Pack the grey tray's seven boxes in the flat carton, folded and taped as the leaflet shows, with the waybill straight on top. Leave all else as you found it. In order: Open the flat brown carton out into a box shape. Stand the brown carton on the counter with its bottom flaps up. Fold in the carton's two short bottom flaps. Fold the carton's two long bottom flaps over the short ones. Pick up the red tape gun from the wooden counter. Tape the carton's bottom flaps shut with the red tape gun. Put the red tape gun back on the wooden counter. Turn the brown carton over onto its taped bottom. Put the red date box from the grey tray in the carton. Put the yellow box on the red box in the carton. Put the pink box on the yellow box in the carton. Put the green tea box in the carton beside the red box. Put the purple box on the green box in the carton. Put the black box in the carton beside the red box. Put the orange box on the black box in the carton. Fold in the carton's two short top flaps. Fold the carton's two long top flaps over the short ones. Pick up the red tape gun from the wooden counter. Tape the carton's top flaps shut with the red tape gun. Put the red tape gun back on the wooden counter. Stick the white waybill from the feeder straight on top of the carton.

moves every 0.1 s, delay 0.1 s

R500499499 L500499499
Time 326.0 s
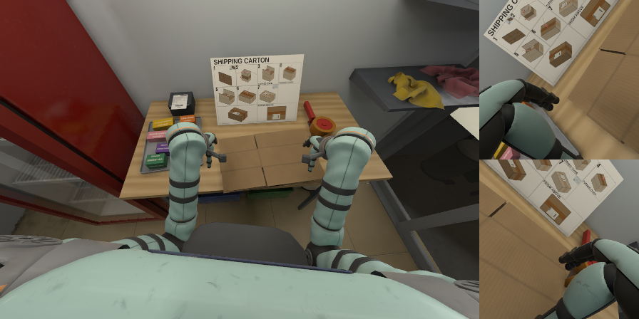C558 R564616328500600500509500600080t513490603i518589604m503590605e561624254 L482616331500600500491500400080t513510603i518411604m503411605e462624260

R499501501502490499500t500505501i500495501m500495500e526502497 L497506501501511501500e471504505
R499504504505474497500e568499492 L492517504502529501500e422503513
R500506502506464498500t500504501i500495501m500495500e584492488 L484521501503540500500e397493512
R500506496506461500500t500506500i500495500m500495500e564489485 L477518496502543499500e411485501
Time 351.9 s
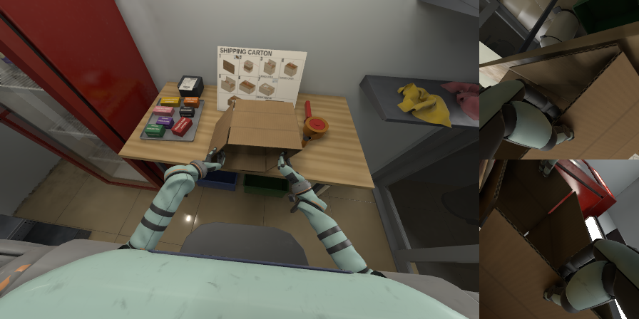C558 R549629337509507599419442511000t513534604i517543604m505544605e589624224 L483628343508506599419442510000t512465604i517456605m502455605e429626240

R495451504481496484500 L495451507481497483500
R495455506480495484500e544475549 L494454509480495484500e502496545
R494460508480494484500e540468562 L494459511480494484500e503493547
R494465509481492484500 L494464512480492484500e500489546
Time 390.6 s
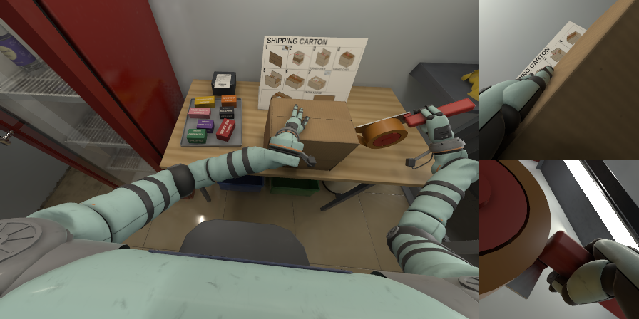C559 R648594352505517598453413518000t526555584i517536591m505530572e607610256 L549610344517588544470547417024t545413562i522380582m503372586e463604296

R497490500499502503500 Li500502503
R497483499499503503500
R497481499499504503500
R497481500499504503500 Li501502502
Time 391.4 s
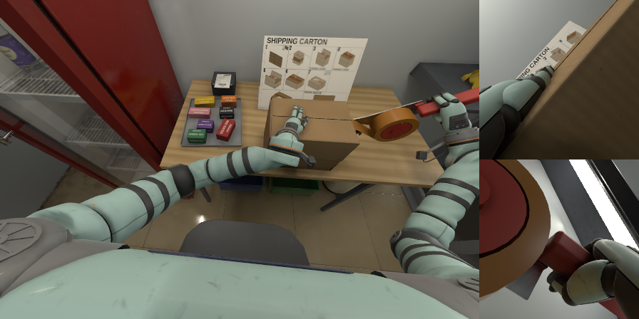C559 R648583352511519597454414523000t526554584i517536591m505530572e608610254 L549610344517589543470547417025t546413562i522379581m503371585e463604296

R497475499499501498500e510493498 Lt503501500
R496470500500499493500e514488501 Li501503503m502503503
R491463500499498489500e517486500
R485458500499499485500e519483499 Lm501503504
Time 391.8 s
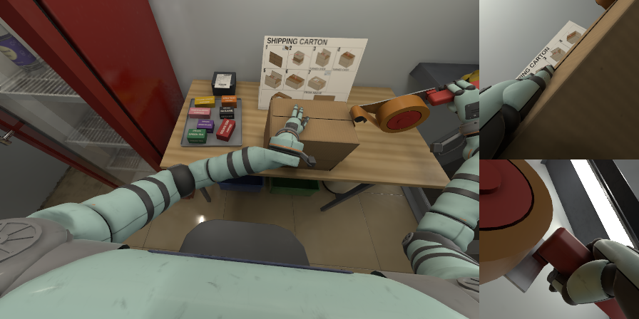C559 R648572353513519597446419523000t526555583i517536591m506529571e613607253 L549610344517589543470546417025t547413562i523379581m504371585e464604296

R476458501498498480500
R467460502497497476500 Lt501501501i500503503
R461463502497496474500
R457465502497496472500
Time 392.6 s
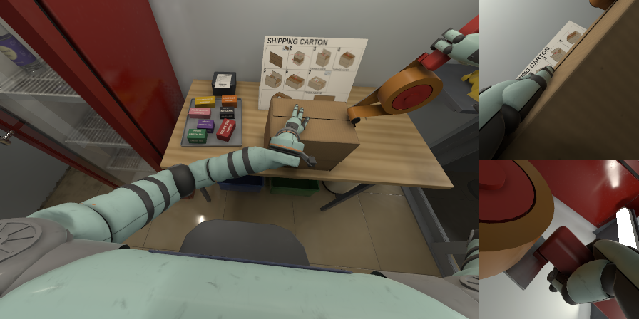C559 R618544355518514597404481521000t527556583i517536590m506529570e629588253 L550610344517589544470547417025t545413562i523379581m504371586e464604296

R498497499499499499500 Lt498499500
R500498499 Lt496499500i500502503
R499499499 Lt496499500i500502502m501503503
R496505499500500498500 Lt497499500i500503503
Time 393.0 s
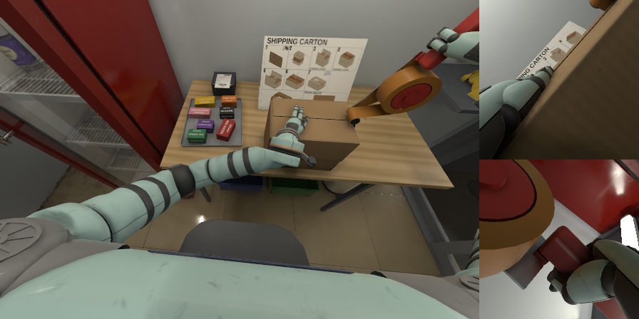C559 R616544355518514597403484520000t527556583i517536590m506529570e630586253 L550610344516588544470547417024t544412562i522379581m504371586e464604296

R493512498501501495500 Li500504504
R495509498 Lt498499500i501503502
R497503499t498513487m497500499 Lt498499500i501503502
Rm496501499 Lt497499500
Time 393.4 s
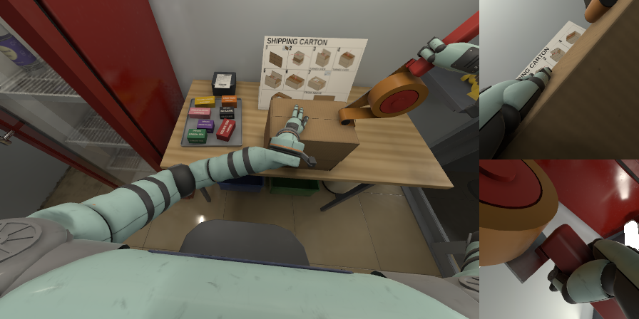C559 R615548355519512597403487521000t527556582i517537590m507528570e628589252 L550610344516589544470546417023t542412562i522380581m503371586e464604296

Rm496502498 Li501504504
R498499500499499497500t497512488m496502497 Li501503503
R498497500497496488500t496512488m498501495 Lt498500501
R498496500496493480500m500500493 Lt498500501
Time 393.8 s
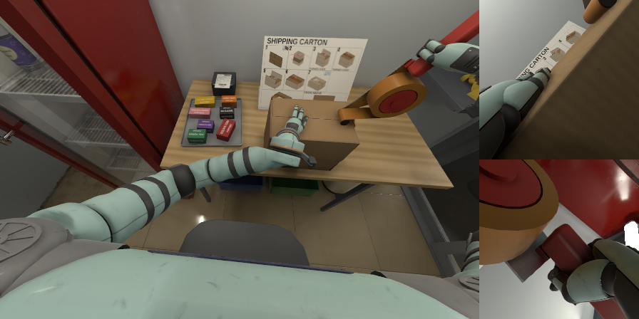C559 R615548355518513598402490520000t527557582i517537590m503529571e629588252 L550610344516589544470546417022t541411562i522380581m503371586e464604296

R499496499497495484500
Li500502503
Rt498511488m502500498
Rt497511489m503501498
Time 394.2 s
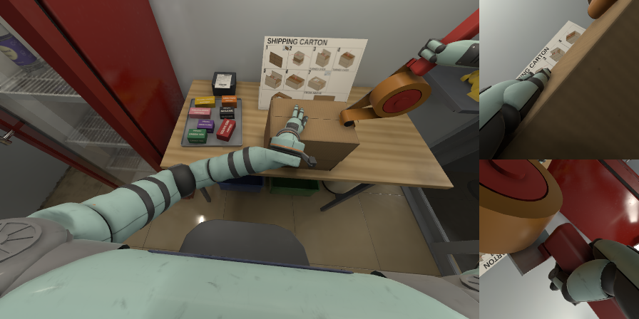C559 R615547355515513598401505514000t527558582i517538591m504528570e632582253 L550610344516589544470546417023t541411562i523380581m503371586e464604296

R498500500t496511488m504501497
R487500501500500496500t495511488m502502495
R476499502500500495500m500502494 Li501502503
R471499502500500495500m497502494
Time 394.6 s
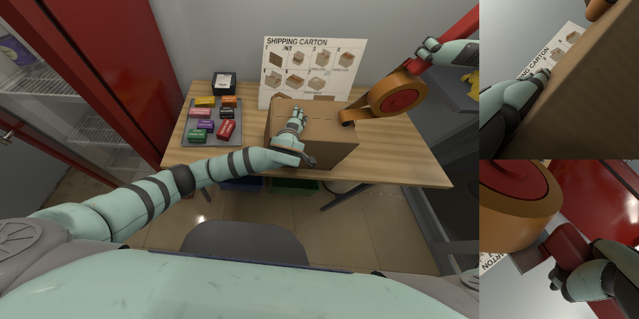C559 R611547355515513598401506514000t526558582i517538590m507528571e631582254 L550610344516589544470546417023t540411563i522380581m503371586e464604296

R470499503500500495500 Lm502503503
R470500503 Li501501502
R471501502500500496500 L498502500t499500500
R476501502 L498492495
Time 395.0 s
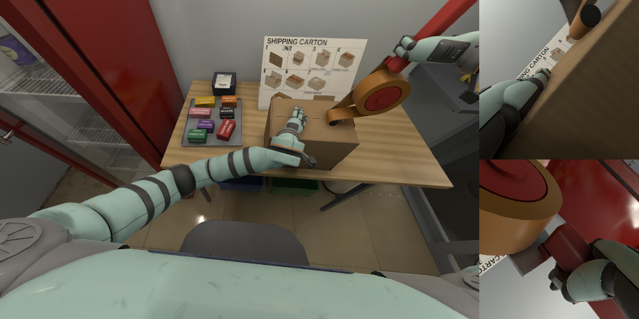C559 R599546356516513598401508515000t526558582i517538590m505528570e631580257 L550610344516589544470546417023t540411563i523379582m504371586e464604296

R482501502 L498481488i500502502
R485501501501500496500 L496480474t503500500i500499499m499500500e505504494
R486501499 L492486460t505501500i500497497m499498498e500506493
R486501499t497511489m500500499 L489493452t506501500i500497497e499509490
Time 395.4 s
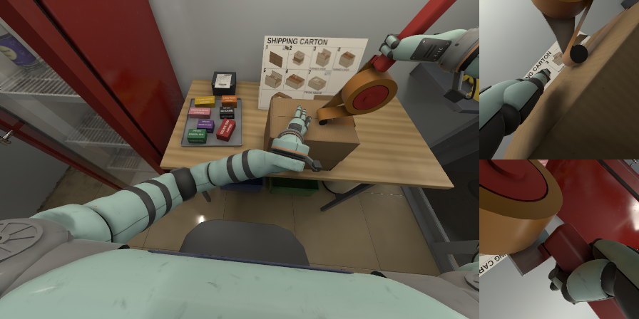C559 R592546357516513598402509515000t526558582i517538590m505528570e631580259 L548604335516589543470546416020t541411563i523382585m505374588e465605294

R485501500m500500498 L489497453t505501500i500497496m499498498e500509490
R479501502t496511488m500500496 L493498470e501504494
R473502503t495511488m500500494e491505515 L497499489e502501498
R470501503m500501493 Li500501500
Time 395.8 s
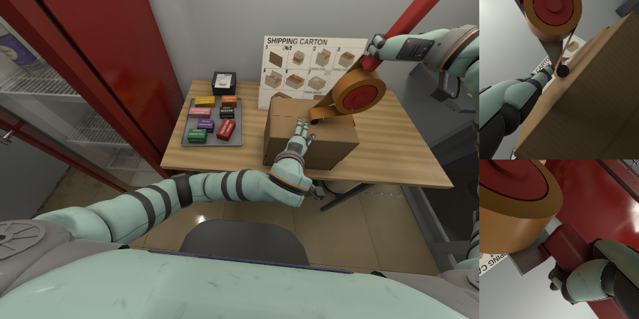C559 R586546357516513598402509515000t526558582i517538590m505528571e629580263 L545603320516589543470546417024t547413562i523379581m504371586e465608291

R468501503
R468501502
R469501501
R469501501e484506519
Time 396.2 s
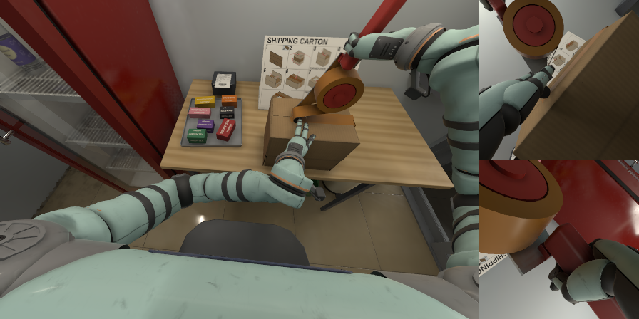C559 R572546358516513598402509515000t526558582i517538590m505528570e625581270 L545603319516589543470546416024t547413562i523380581m504371586e465608290

R468501502 Li500500501
R468500502501500498500
R468499502 Li499500500
R468492501501501497500
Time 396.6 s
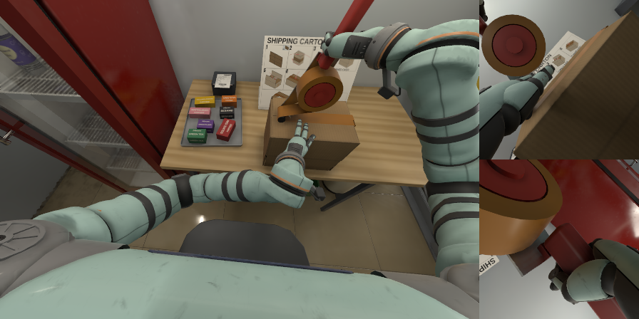C559 R561545359516513598402509515000t526558582i517538590m505528570e617583279 L545603319515589543470546416024t547413562i523380581m504371586e465608290

R466483501502503495500
R460478501501502488500e473476536 Li500499500
R452477501499500480500t497511488m500499498
R446485501498499476500t496511488m500498498
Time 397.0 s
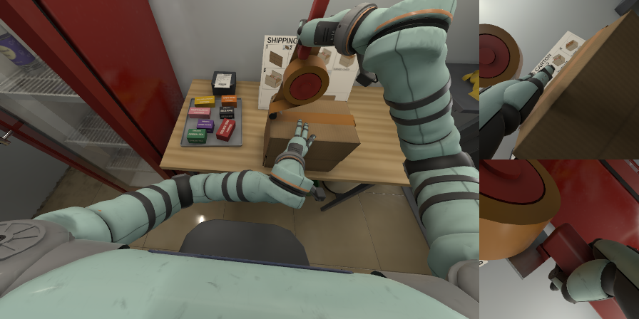C559 R543539360520510597404521518000t526558582i517538590m505529570e607577291 L545603319515589543469546416025t547413562i522379581m504371586e465608289

R444495502497499474500m500498497
R443500503496499473500t495511488m500498494e452465528 Li500499499
R443502503496499472500t494511488m500499492e446469523 L500498500
R447511502496499474500m500499491 L503499509
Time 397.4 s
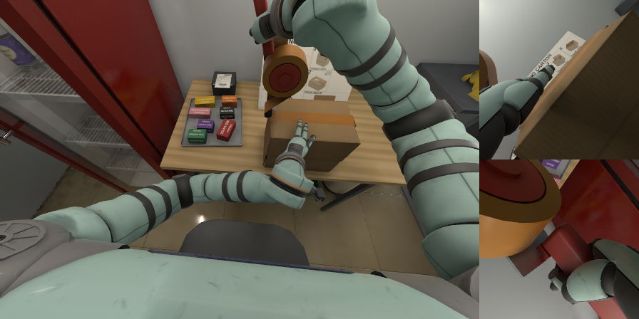C559 R519538363523504597420558516000t526558582i517538590m505528571e590560306 L546603319515589543470546416025t547413562i522379581m504371586e465608290

R454521501496499476500 L507500519
R458525502496500476500t497511488m500500499 L509500524
R459526502496500477500t496511489m500500499 L510500525
R462528501496499478500t495511488m500501498 L510500524e501484517
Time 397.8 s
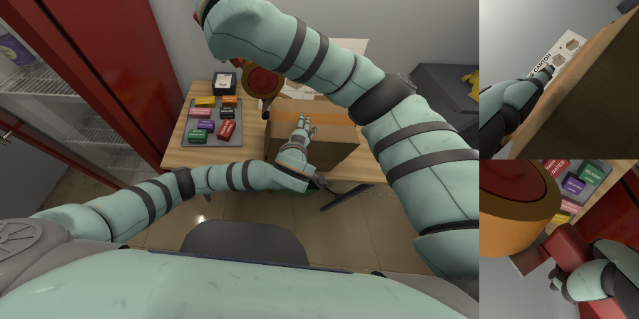C559 R502546364524500597444581514000t526558582i517538590m505528570e568551311 L549603326515589543470545416025t547413562i522378580m504371586e466605294

R466530500496499478500t494511488m500501495 L509500524e501484517
R471532500496499478500m500501493 L507502520e501488512
R476533500496499479500m500500493 L506505514e499491508
R480533499496500481500 L504508508
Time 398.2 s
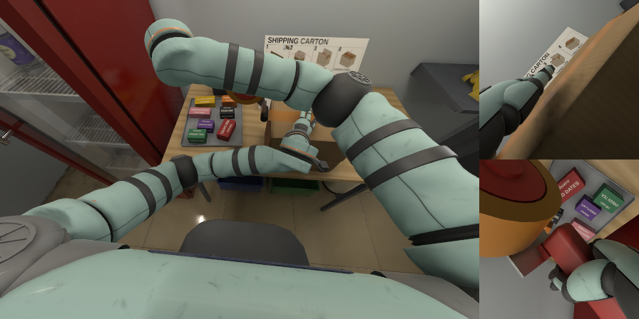C559 R487559365523496597474596510000t526558582i517538590m505528571e550550309 L553604336515589543470545416025t547413562i522378580m504371586e468598299

R483532499496500483500e469504490 L501510504
R487530499497499486500e476500492 L500511502
R493526498497499491500e482499495 L500511501
R498516498498500495500e490500497 L500507500
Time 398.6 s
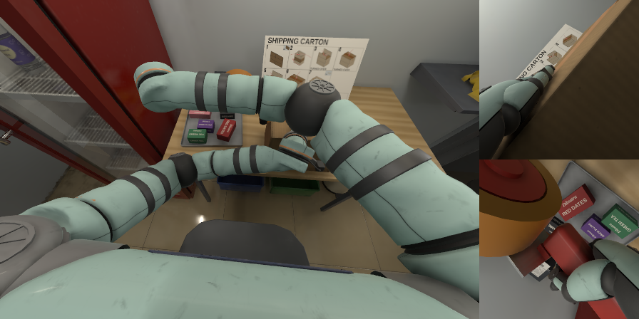C559 R479575366521493597500600507000t526558582i517538590m505528570e537551306 L554610340516589543470546416025t547413562i522378580m504371585e467598300

L501504500
hold
hold
Lt500501501m500501502
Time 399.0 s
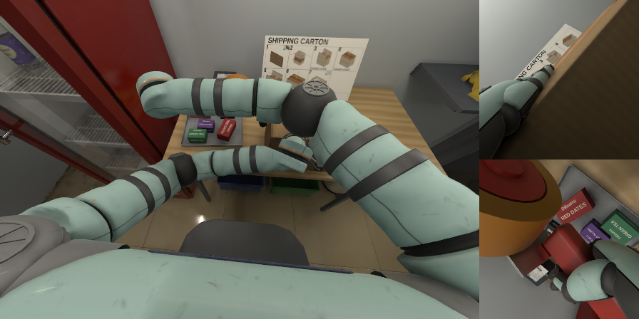C559 R478577366521493597502600507000t526558582i517538590m505528570e535551305 L554610340516589543470546416025t547412562i522378580m504370584e467598301

Lm500502502
R502498500
R503499501 Lt500501502m500502502
Lt501501502
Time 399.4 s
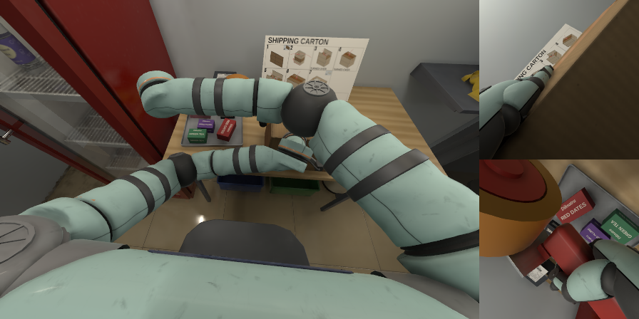C559 R478577366521493597502600507000t526558582i517538590m505528570e536551305 L554610340517589543470546416025t546412562i522378580m504370585e467598301

hold
Lm500502503
hold
R504497499 Lt501501501m500503503
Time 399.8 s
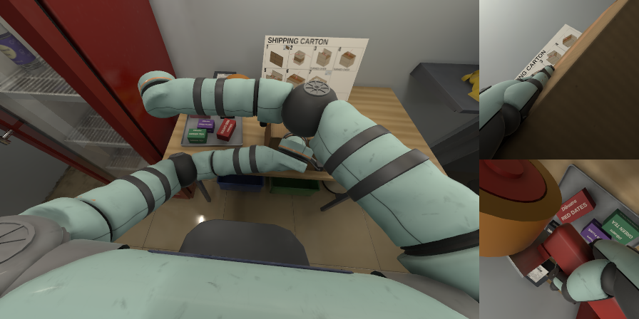C559 R479578366521493597502600507000t526558582i517538590m505528570e536551306 L554610340517589543470546416025t546412563i522378580m503370585e467598301

R511495498499499498500e509490505 Lm500501502
R516494497499498499500e518486507 Lt501501501
R519494498500499503500e521491508 Lm500502502
R520497499500500507500t497510489m500500499 Lm500502502
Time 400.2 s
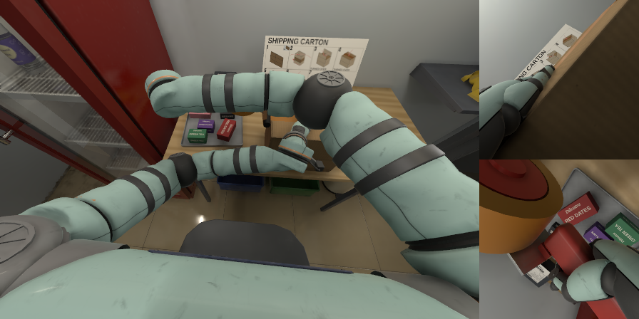C559 R483577366520493598500600507000t526558582i517538590m505528570e541548308 L554610340516589543470546416026t547413562i522378580m504370585e467598301

R521501499500500509500t496510488m499501498
R518501498500499507500t495510488m499502497 Lm500503503
R512500498500499502500m498503496
Rt494511489
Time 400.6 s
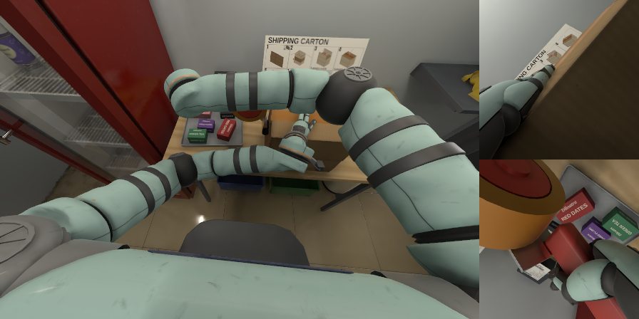C559 R489577365521495598485598508000t526558581i517538590m505527571e551549310 L554610340516589543470546416025t547413562i522378580m504371585e467598301

Lt500501501m500503503
R503498500499499496500
hold
R507495499499499499500 Lt500501502m499504504
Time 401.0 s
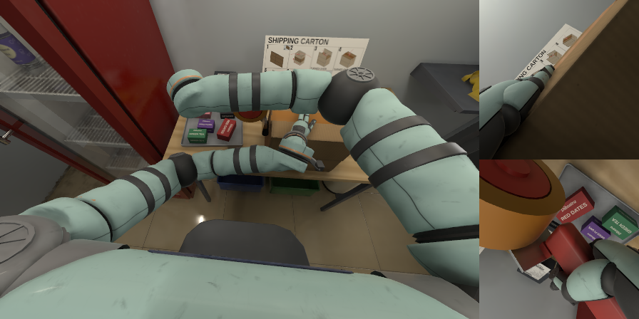C559 R490577365521495598483598509000t526558582i517538591m504528571e553549310 L554610340516589543470546416025t547413562i522378580m504371585e467598301

R516486498500499507500 Lt499501502
R524479497501499514500 L501504499m499504505
R527477497502500517500 Lt499500501m498503504
R528478498502500518500 Lt499500501
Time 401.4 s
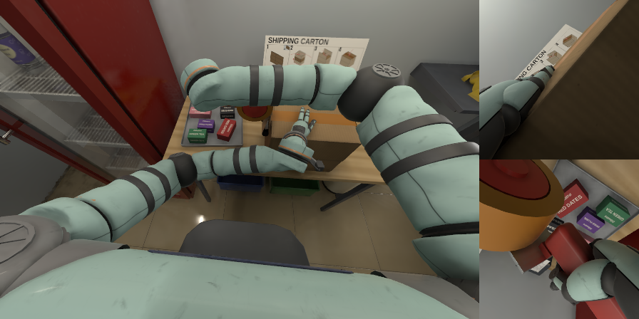C559 R496571364522498598465593510000t526558582i517538591m504528571e562548311 L554610340516589543470546417025t546413563i522378580m504371585e467598301

R528480498502500518500
R528481497502500518500 Lt500501501m499504504
R525479498502500518500
R515477499502500517500 Lt501501501
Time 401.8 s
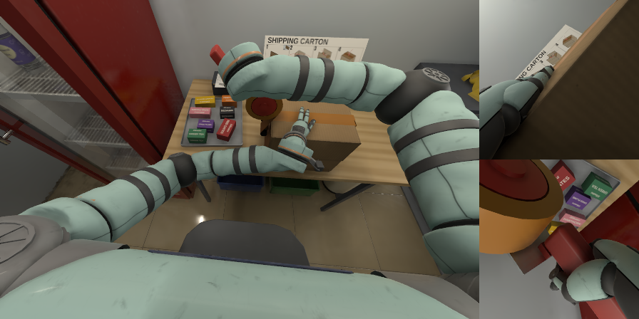C559 R506564364523501597441580513000t526558582i517538590m504529571e579549310 L554610340517589543470546417025t546412563i522378580m503371585e466598301

R495473500502499512500t497510489m501499497 Lt500501501
R485468500502499508500t496511489m503498496 L500498499t501501501
R493462499502500507500t495511489m504498494 L499482496
R505457498501500508500m504499492 L496467492t500500501m500503504e506496500
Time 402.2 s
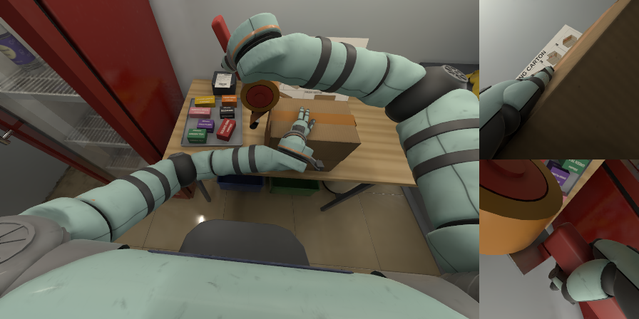C559 R506551364522502598424564515000t526558582i517538590m505528571e583547309 L554608340516589543470546416025t545413563i522378580m503373587e466598300

R510455497501500509500t494511488m502499491 L487462486t501500499m501499499e501499499
R510455496502500509500m499499491 L477463481m501497497e496506496
R509457497501500509500 L467466478e493512492
R508456498501500509500 L461468476e493515488
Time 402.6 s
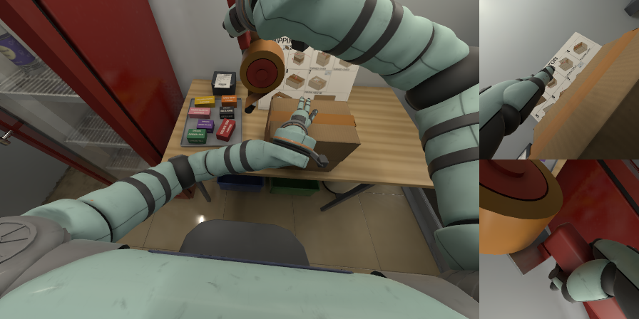C559 R509535363522503598417553517000t526558582i517538590m507528570e585540308 L548595335516589543469546416024t546413563i522378580m503373588e466599299

R508456498501501509500 L459468476m500499499e498516484
R507463498501501507500 L466474481e503513485
R504480498 L482486489e504506491
hold
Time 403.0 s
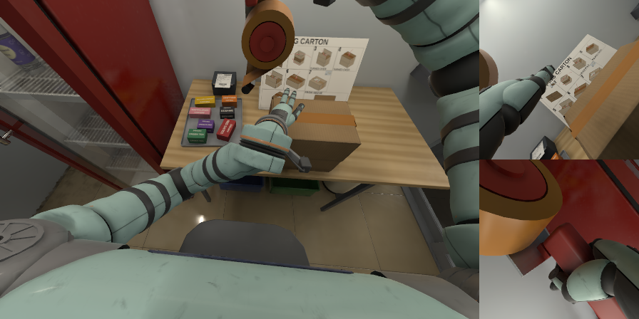C559 R514516363522504597411541518000t526558582i517538590m506528570e588533306 L531581325517589543469546417026t547413562i522378580m504371586e465605293

R501498499500500500500
R500499499
hold
hold
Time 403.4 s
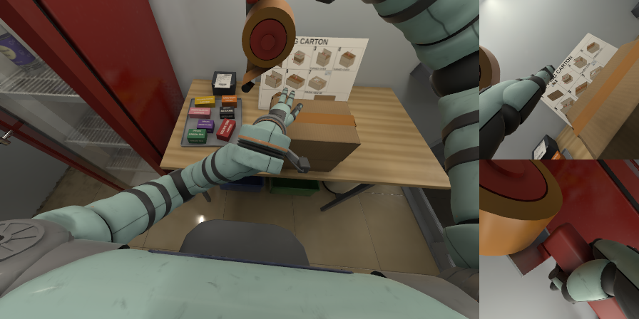C559 R514516363522504598410540518000t526558582i517538590m506528570e588533306 L531581325516589543469546416026t547413562i522378580m504371586e465606292

R497498497
R496498497 L499499499
hold
hold
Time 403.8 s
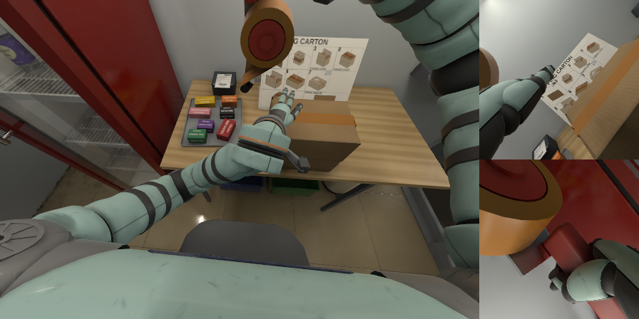C559 R513516363522504598410540518000t526558582i517538590m506528570e588533306 L531582325516589543470546416026t547413562i522378580m504371586e465606293

R502500499498500501500 L496498500500501500500
R517509501489503508500 L482494502499505501500
R533519503480506515500 L466491505498510502500e467498512
R539524502476507518500 L460489506497513502500e450489521
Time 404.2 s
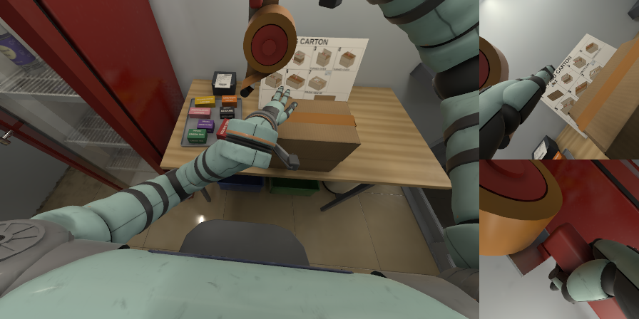C559 R518520363524516596408534517000t526558582i517538590m506528569e590534306 L526580326517590541464544418026t547413562i522378580m504371586e462606293

R540526500475508519500 L458489507497513503500t500499500e449487518
R539528496475508519500 L457487507497513503500e453489509
R538532490475507517500t496511488m498503500 L456485508497512502500m497495495
R537534483474507516500m496506500 L456483509497511501500i500500499m495492491e453486503
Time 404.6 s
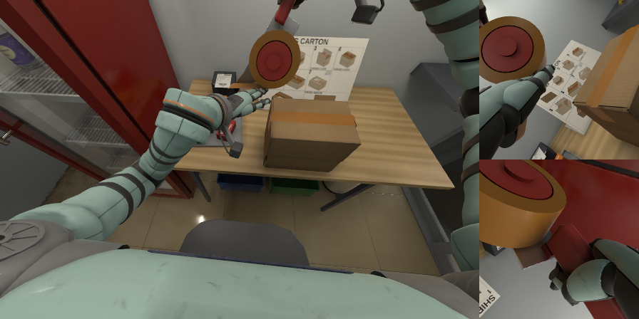C559 R536533363523556579403510522000t526558582i517539591m507525569e603540300 L508578328520592532445538426019t547413562i523380583m510381596e441603299

R535536479474507515500t495511488m496509502 L457482509497511501500i499498498m493490489
R533535476475506515500m497509502 L458483509496511501500i499497496m493489488
R535532475475505514500m499505498 L456485511496511502500m489490490e466489493
R536530471474503514500i500490493m501501494 L453488512496509501500m483490491e470493489
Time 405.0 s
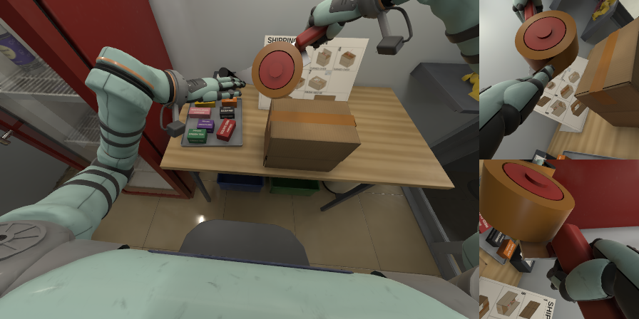C559 R551549355515585551409491541000t528557582i517540591m503532573e618546290 L491572331522595524428532439023t547413562i527380582m520373585e422596299

R535529466474500516500 L452490513495507500500i497499499m475495496e471493488
R532529465474501518500m503492495 L457490508494509500500i498499499m489501501e474489492
R528527468475505517500m503492496 L461489506495510501500m500504505e477487494
R516515480483503510500m504492496 L476493504497506501500m504504505
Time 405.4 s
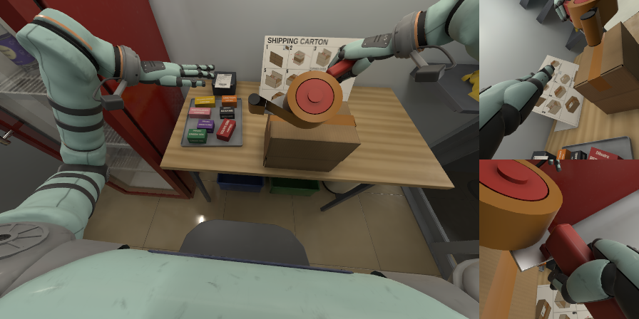C559 R565563341495598518417486555000t526556583i517539591m504533575e631551273 L471567335523596515418528450025t547412562i523380582m499368582e409592295

R504503493493500504500m504493492 L491497502
Rm503495488 Lm502501500
Rm500495486 Lm501501500
R499497498498500501500
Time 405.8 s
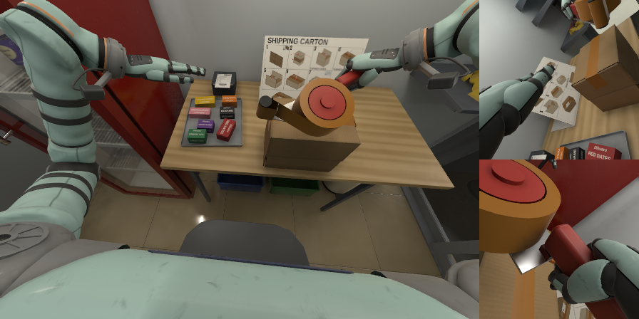C559 R568566337490599509419486557000t526556583i517539591m507527573e634552268 L467567336523596513416526453023t547412562i522380582m503374589e406590294

Lm500496496
Rm496504498 Lt503502501i500501501m500496495
Rm496506500 Lt516516510i499508508m500501500
R499498499499500502500m497508502 Lt518540525i497519516m500512508
